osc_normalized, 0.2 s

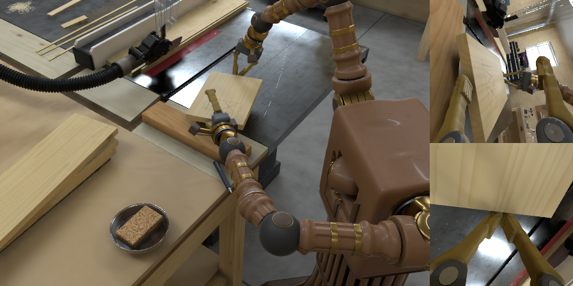R 319 -571 944, 35 -2 -94, 86 -38 33, 0. L 445 -314 1001, 15 -99 -8, -1 -8 100, 100. Camera 562 746 1833, -9 -73 -67, -99 13 -1

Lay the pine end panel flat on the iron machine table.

[-0.084, -0.138, -0.024, 0.001, 0.006, 0.110, 1.00, -0.190, -0.096, -0.025, -0.002, -0.004, -0.044, -1.00]
